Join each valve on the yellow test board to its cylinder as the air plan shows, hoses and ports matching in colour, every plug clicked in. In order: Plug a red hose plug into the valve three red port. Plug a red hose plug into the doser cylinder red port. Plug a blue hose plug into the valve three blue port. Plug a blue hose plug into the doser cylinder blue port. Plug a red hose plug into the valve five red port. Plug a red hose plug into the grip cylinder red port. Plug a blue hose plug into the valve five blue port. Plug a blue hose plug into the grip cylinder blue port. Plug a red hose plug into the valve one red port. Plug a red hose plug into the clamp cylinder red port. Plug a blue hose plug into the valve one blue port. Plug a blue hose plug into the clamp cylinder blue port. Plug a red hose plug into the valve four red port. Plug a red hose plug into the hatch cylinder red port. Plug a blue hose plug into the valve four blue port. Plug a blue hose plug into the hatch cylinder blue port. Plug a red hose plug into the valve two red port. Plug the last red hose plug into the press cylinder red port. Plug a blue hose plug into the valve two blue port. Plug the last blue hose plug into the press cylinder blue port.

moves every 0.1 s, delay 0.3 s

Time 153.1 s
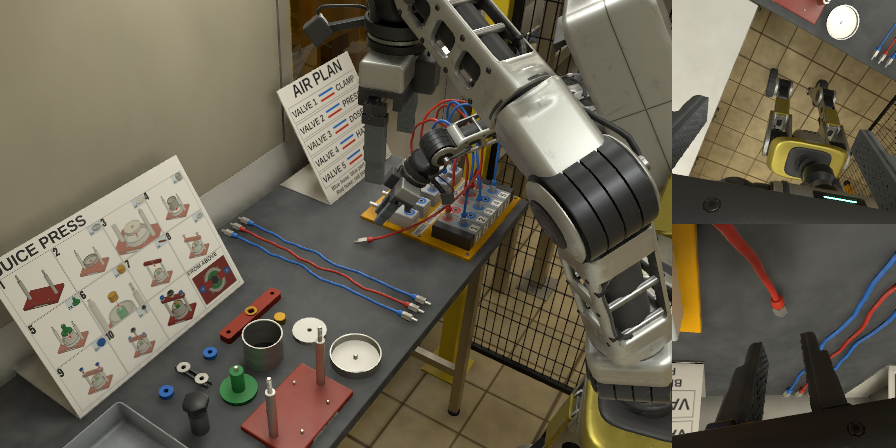C537 R525721547449585509485501401026e621654559 L517602418500600500535500594110e555581366

R500502500
R497510501
R494518501500499501500
R492522501500498501500
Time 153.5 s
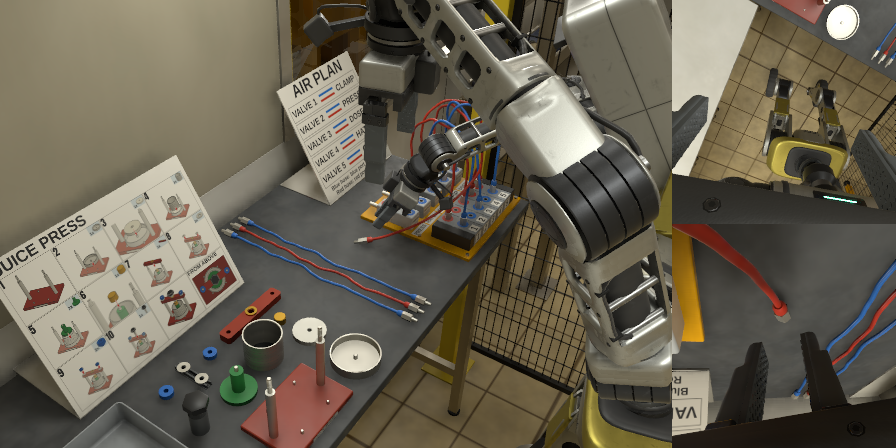C537 R525722547449585509482500402026e620655558 L517602418500600500535500594110e555581366

R492522501500497501500
R495518501
R499514501
R501510500
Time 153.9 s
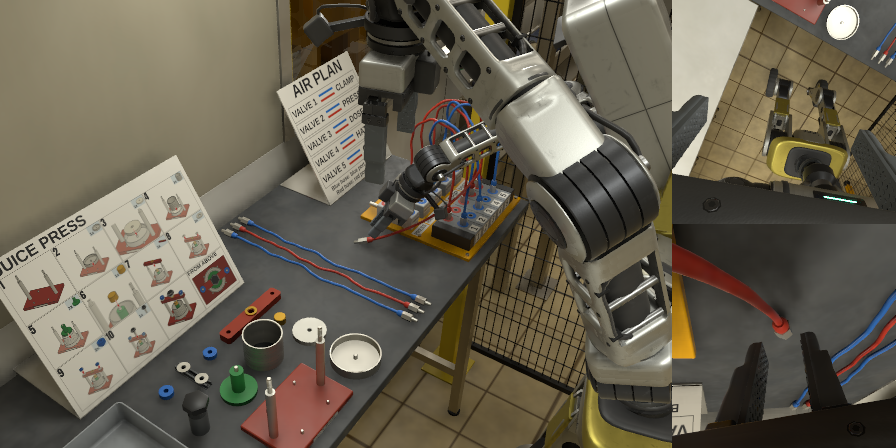C537 R522730548448585508484500401026e617657558 L517602418500600500535500594110e555581366

R500506500
hold
R500501500
R501500500500500500473
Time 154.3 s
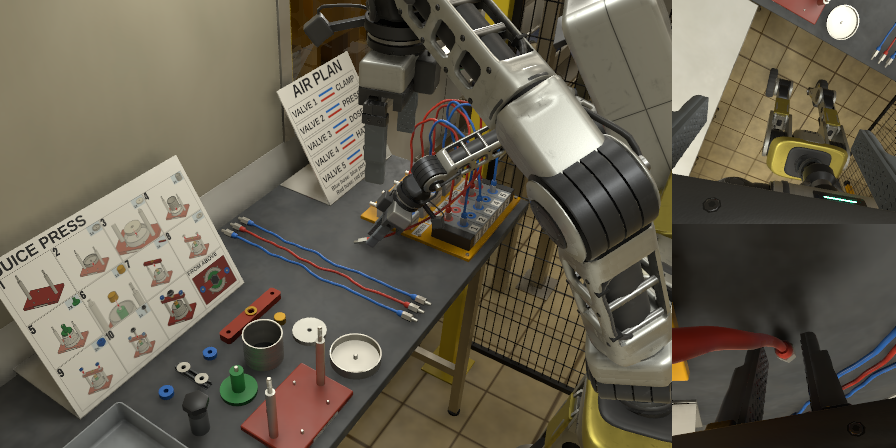C537 R521736548447585507485500401026e615660557 L517602418500600500535500594110e555581366

hold
hold
hold
hold
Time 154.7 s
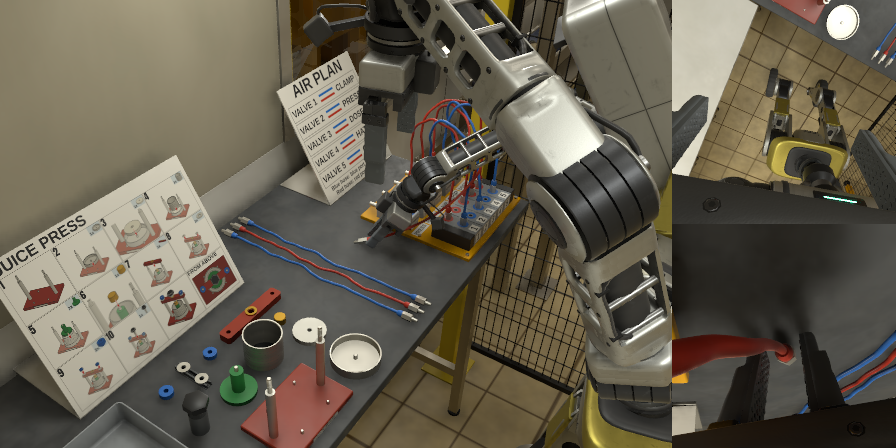C537 R521736548447585508485500401012e615660557 L517602418500600500535500594110e555581366

hold
R499486500501499498500e498492501
R499473502502497496500e498486502
R499469507505491488500e492483501
R499472510507485480500e479482498
R497475511508482476500e469484494
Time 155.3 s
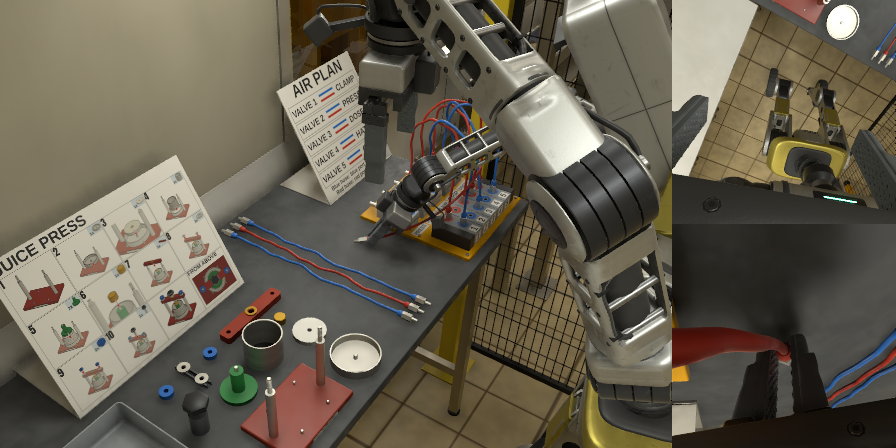C537 R521734548448585508486500401011e615659557 L517602418500600500535500594110e555581366

R497479511509481476500
R497481511509481476500
R498482512509481475500
R498482513509481475500
